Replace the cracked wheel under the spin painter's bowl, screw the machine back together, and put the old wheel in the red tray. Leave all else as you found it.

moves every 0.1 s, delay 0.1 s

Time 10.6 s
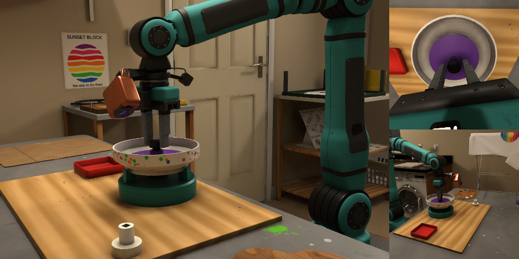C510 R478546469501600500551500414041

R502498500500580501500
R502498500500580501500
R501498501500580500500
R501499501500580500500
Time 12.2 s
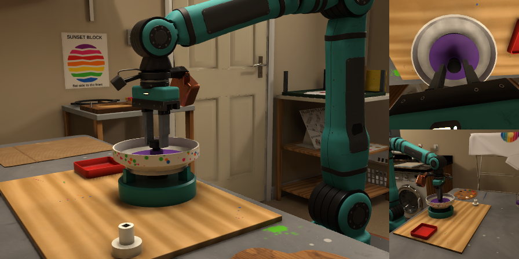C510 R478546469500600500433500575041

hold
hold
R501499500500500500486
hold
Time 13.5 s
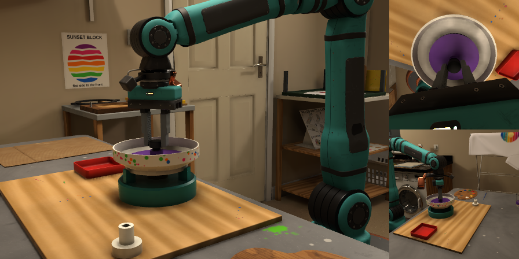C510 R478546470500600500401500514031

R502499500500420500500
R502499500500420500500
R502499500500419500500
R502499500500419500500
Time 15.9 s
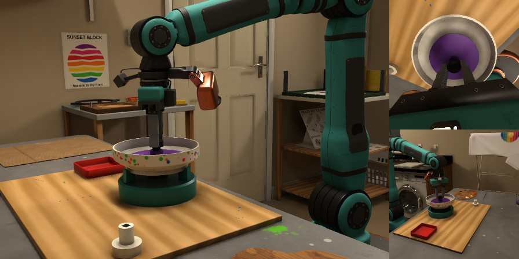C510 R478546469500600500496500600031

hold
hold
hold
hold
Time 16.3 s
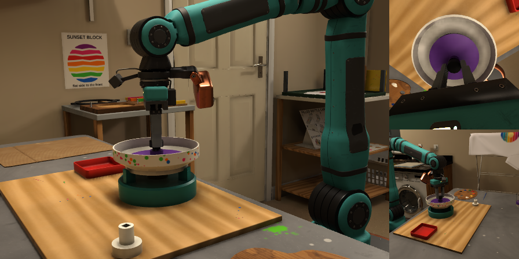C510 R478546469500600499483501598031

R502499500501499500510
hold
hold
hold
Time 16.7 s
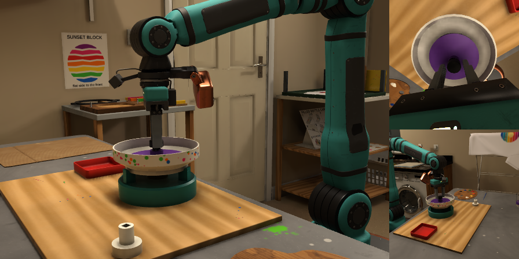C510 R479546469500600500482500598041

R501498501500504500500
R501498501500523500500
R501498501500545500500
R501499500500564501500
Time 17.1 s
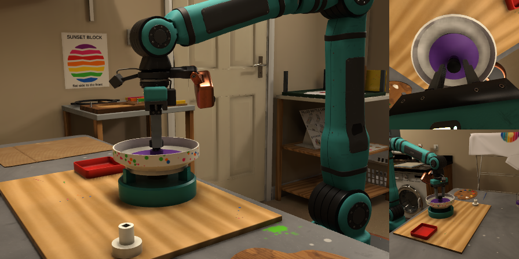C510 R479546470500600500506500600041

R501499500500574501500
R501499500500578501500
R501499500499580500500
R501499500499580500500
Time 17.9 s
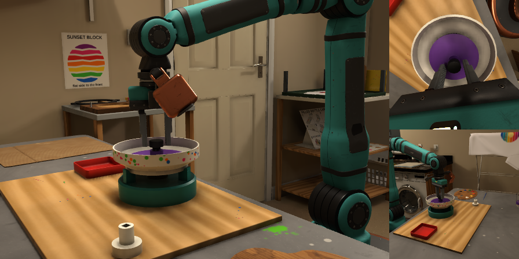C510 R478546470501600500600499500041

R502499500500580501500
R502499500500580501500
R502499500500580500500
R501499500500580501500
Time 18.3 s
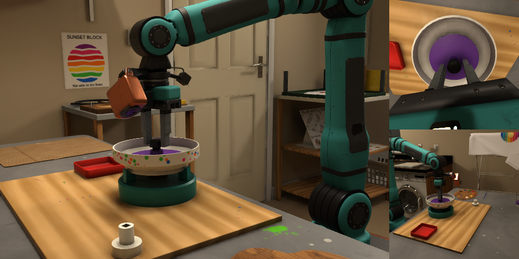C510 R479546470500600500568500426041

R501499500500580501500
R501499500500580501500
R501498500500580500500
R501498500500580500500
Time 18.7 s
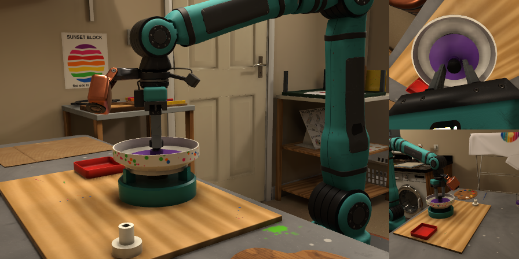C510 R478546470500600500492500400041

R501498500500580500500
R501499500500580500500
R502499500500580500500
R502499500500580500500
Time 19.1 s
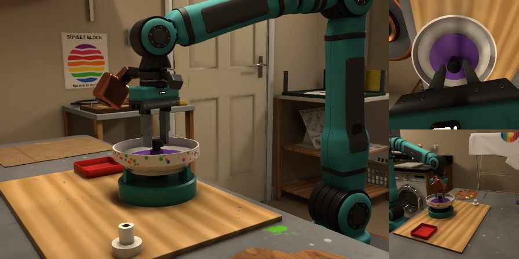C510 R478546469500600499421500438041

R501499500501580500500
R501499500501580500500
R501499500501580500500
R501498501500580500500
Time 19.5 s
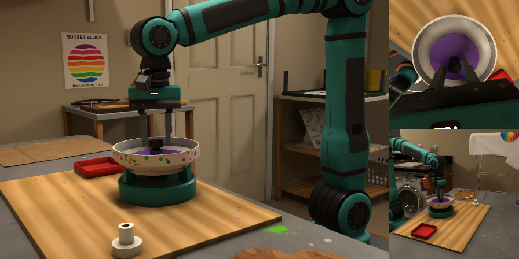C510 R478546469500600500401500516041

R501498501500576500500
R501498501500557500500
hold
R501499500500515500500
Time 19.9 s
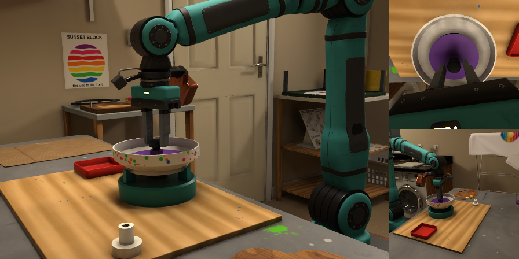C510 R478546470500600500433500575041

hold
hold
hold
hold
R501499500500500500485
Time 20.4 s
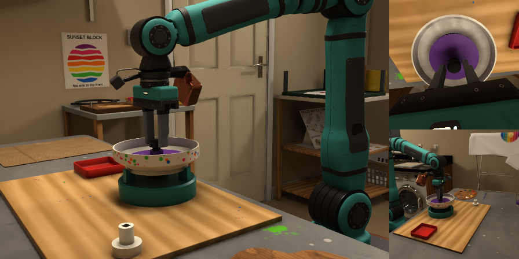C510 R478546470500600500435500576041

hold
hold
hold
R502499500500496500500
R502499500500477500500
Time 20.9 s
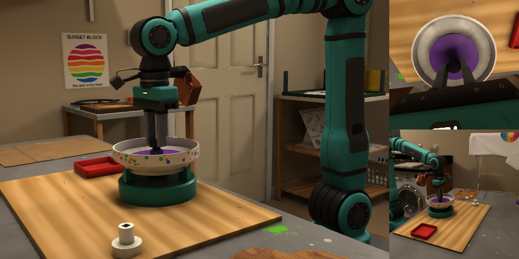C510 R478546470500600500435500576031

R502499500500455500500
R502499500500436500500
R501498500500426500500
R502498500500421500500
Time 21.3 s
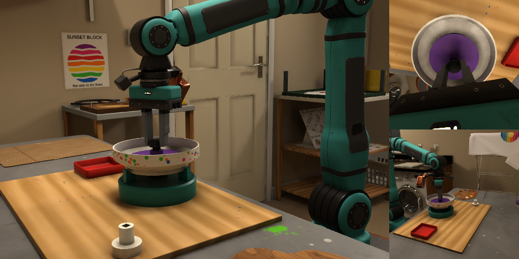C510 R478546470500600500406500534031

R502498500500420500500
R502498500500420500500
R502498500500420500500
R502498500500420500500
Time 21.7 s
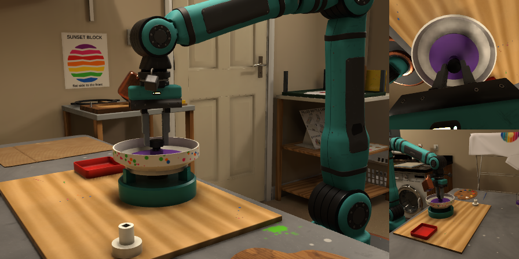C510 R478546470500600500411500454031

R502498500500420500500
R502498500500420500500
R502498500500419500500
R502498500500419500500
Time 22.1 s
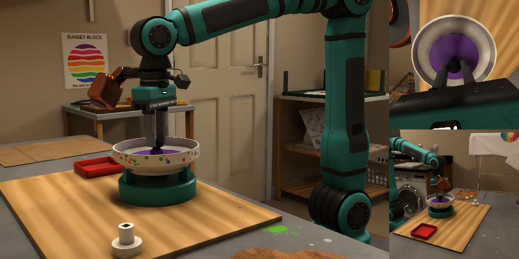C510 R478546469500600500473500404031

R502498500500419500500
R502498500500420500500
R502498501500420500500
R502498501500420500500
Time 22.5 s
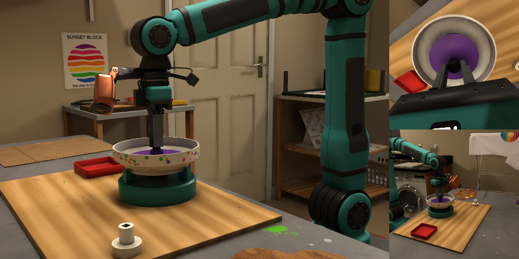C510 R478546469500600500552500415031

R502498501501420500500
R502498501501420500500
R502498501501420500500
R502498501501419500500
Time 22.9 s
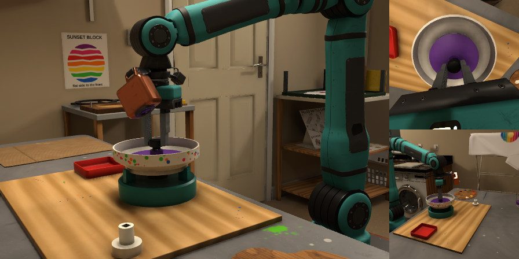C510 R478546469500600500598500480031

R502498501500419500500
R502498501500419500500
R502498501500420500500
R502498501500420500500
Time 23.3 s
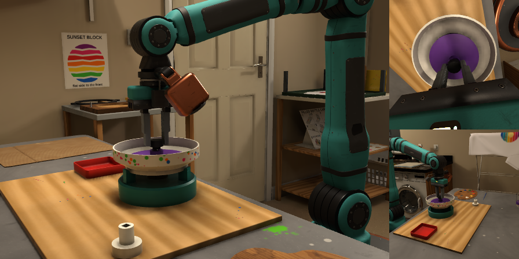C510 R478546469500600500581500559031

R502498501500420500500
R502498500500420500500
R501498500500423500500
R501498500500442500500
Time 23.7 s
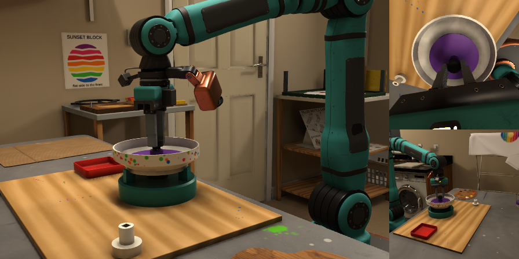C510 R478546469500600500513500599031

hold
hold
hold
hold
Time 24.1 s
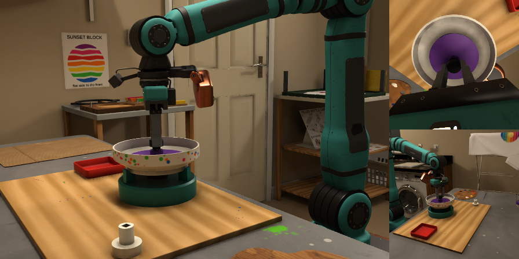C510 R478546469501600500483500598031

hold
R501498500500500501510
hold
hold
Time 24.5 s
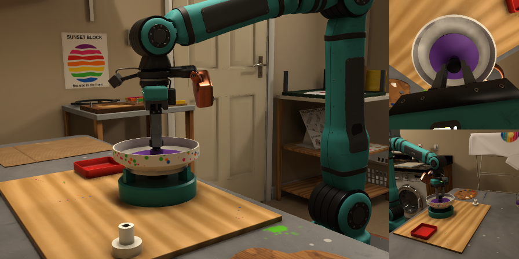C510 R478546469500600500482500598041

R502499501
R502499501500503500500
R502499501500522500500
R501499500500545500500
R501499500500565500500
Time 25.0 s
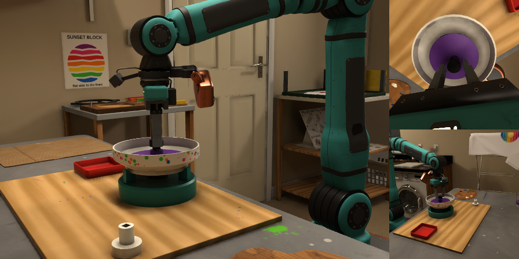C510 R479546470500600500498500600041

R501499500500575500500
R501499501500578500500
R501499501499579500500
R501499501499580500500
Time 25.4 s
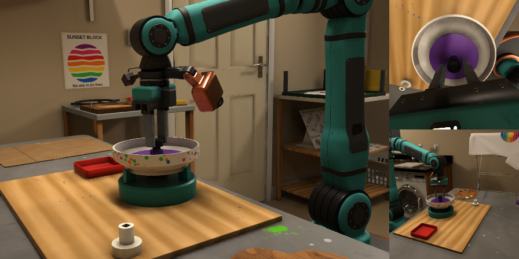C510 R479546469500600501561499580041

R501498500499580501500
R501498500500580501500
R502498500500580501500
R502499500500580500500
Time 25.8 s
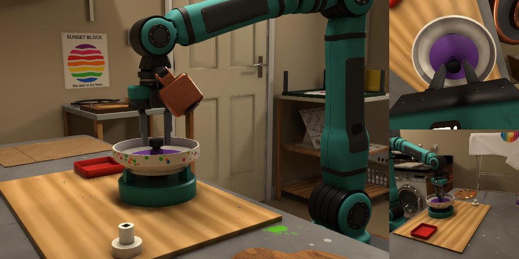C510 R478546470500600500600500510041

R502499500500580500500
R501499500500580500500
R501499500500580501500
R501498500500580501500
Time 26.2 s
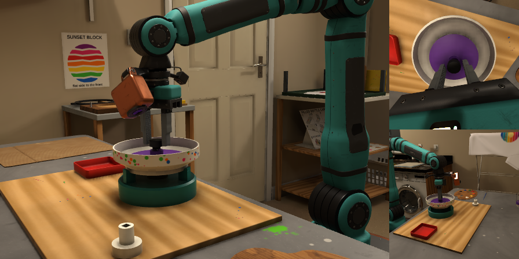C510 R479546469501600500575500434041

R501498500500580501500
R501498500500580501500
R501499500500580500500
R501499501500580500500
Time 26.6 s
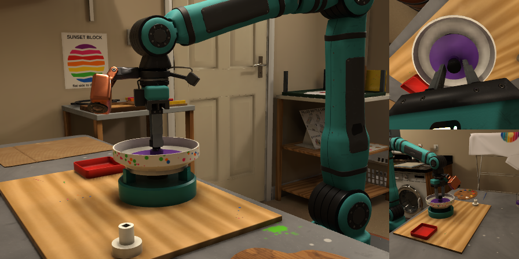C510 R478546469500600500502500400041

R502499501500580500500
R501499501500580500500
R502499500501580500500
R501499500501580500500
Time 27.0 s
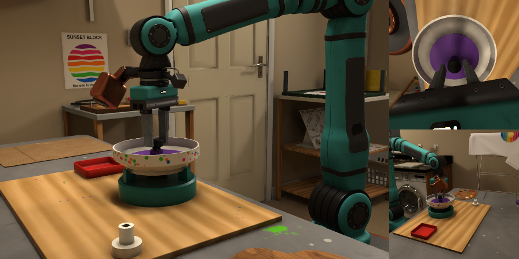C510 R479546470500600499428500431041

R501499500501580500500
R501498500500580500500
R501498500500580500500
R501498500500580500500
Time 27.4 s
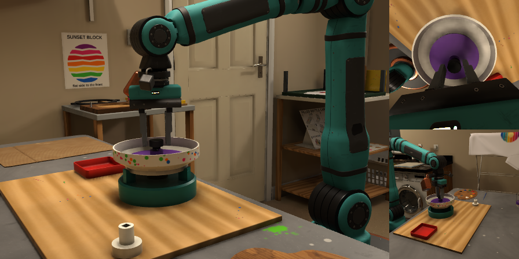C510 R479546470500600500401500516041

R501499500500576500500
R501499500500557500500
hold
hold
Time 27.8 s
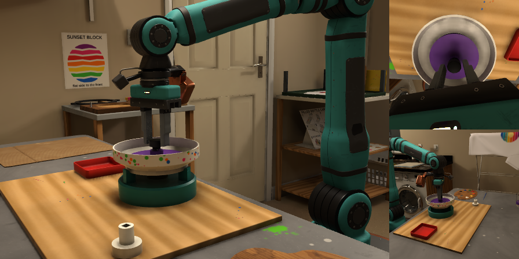C510 R478546469500600500429500571041

hold
hold
hold
R501499500500500500486
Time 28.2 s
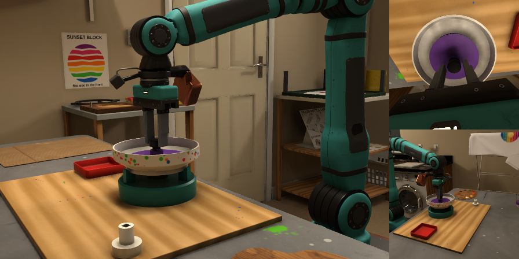C510 R478546469500600500435500576041

hold
hold
hold
R502499500500497500495
R502498500500480500500
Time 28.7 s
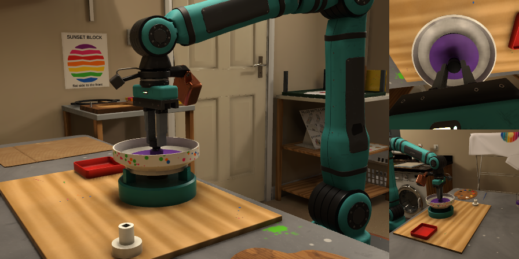C510 R478546469500600500434500575031

R502498500500459500500
R501497500500441500500
R501497500500432500500
R502497500500428500500
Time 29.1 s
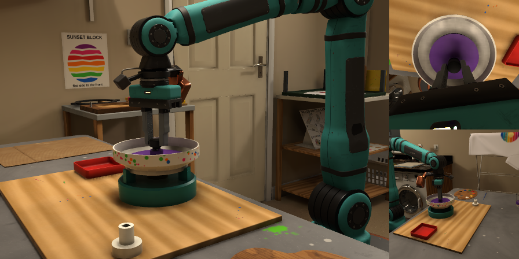C510 R478546470500600500407500538031

R502496500500427500500
R502496500500427500500
R502496500500427500500
R502496500500427500500
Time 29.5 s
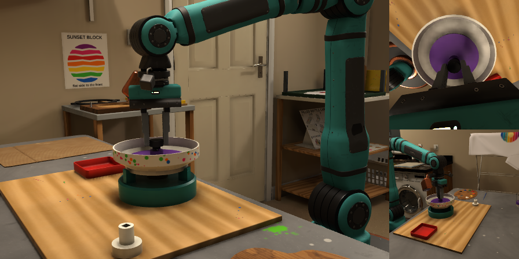C510 R478546470500600500407500464031

R502496500500427500500
R502496500500427500500
R502496500500427500500
R502496500500427500500
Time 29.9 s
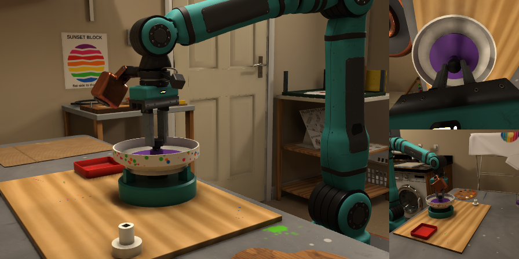C510 R478546469500600500456500410031

R502496500500427500500
R502496500500427499500
R502496500500427499500
R502496500500427499500
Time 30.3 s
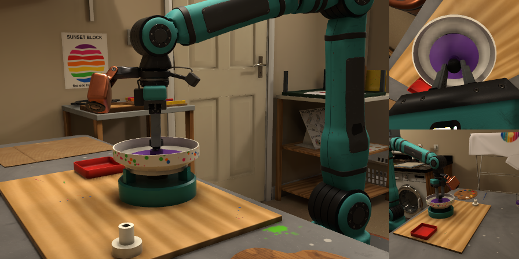C510 R478546469500600500538501407031

R502496501500427499500
R502496501500427500500
R502496501500431500500
R502496501500448500500
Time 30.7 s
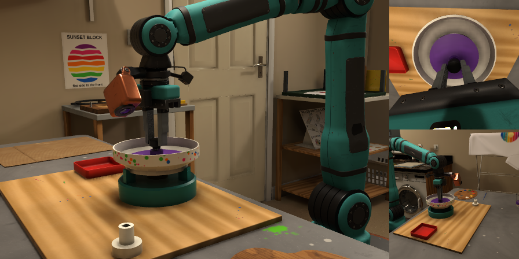C510 R478545469499600500586501450031

R501498500500469499500
hold
hold
hold
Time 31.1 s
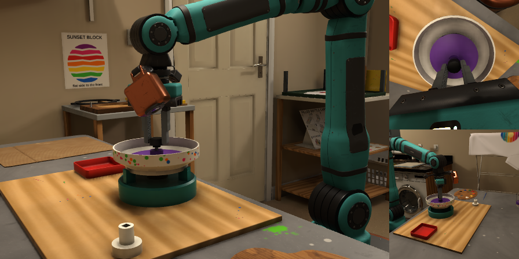C510 R478545469500600500597500474031

hold
R501488501
R501476502
R500460509500504500500
R498452517500508500500
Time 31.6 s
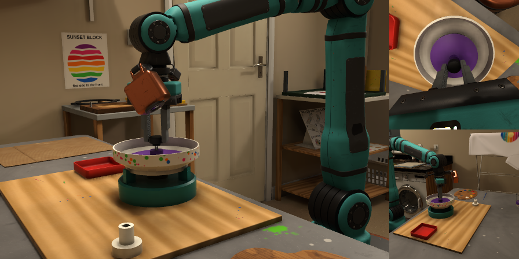C510 R478542470500600500597500475031

R495455529500515500500
R494464537500521500500
R492478545500525500500
R491488548500527501500
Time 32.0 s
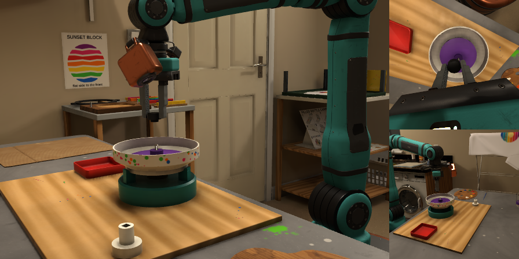C510 R476528479501600500590499457031

R491497550501528501500
R490503550501528501500
R491510549501528500500
R491516548500528500500
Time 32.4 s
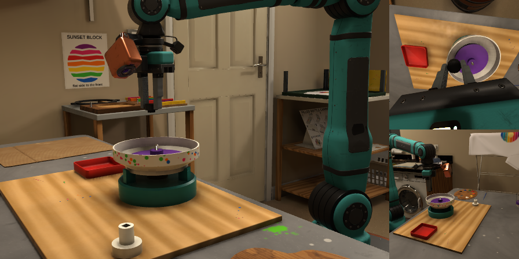C510 R473528492500600500577500436031

R492524544500528500500
R493530539500528500500
R495537532501528500500
R496542526501528500500
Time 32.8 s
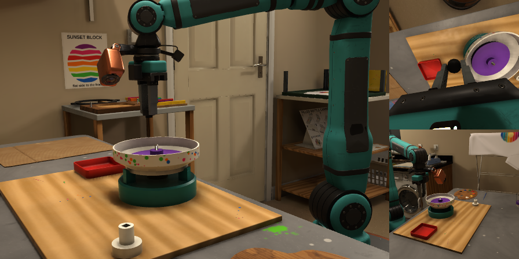C510 R470535505501600499555499417031

R498546519501528501500
R499548513501527501500
R500552508500524501500
R501555504500521500500
